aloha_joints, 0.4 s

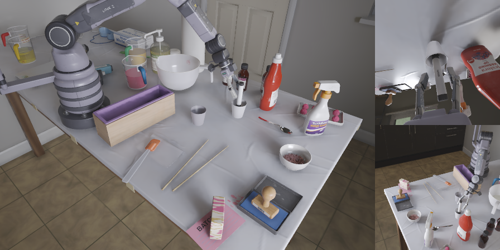R joints -63 62 80 -62 23 95, 341 511 112, 49 22 -84, -38 92 1, 44. Camera 983 -146 633, -66 44 -61, 55 83 0
[-1.092, 1.079, 1.404, -1.074, 0.394, 1.659, 0.47]

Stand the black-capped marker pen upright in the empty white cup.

[-1.108, 0.939, 1.474, -0.940, 0.440, 1.526, 0.47]
